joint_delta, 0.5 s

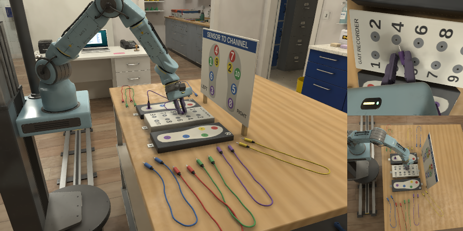R joints 37 44 22 110 -94 43 -70, 544 -265 51, 16 -47 -87, -95 -32 0, 17. Torso joints 515. Base. Camera 205 -1212 480, 28 87 -41, 95 -31 0

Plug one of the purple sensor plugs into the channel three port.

R435498445545325554675500 B500500500
